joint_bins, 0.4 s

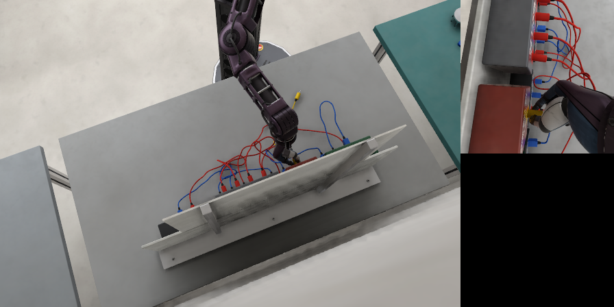R joints 3 65 7 63 63 -71 139, 402 -621 1005, 78 4 -63, -60 -27 -75, 1, tips 10 30 103, 13 49 106, 6 38 53, -9 36 47, -19 35 43. Torso joints 824. Base. Camera 381 -974 2058, -16 26 -95, 88 47 -2

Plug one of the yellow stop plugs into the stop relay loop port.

129 128 126 127 126 131 128 0 127 128 128 128 128 128 128 128 128 128 128 128 128 128 128 128 128 128 128
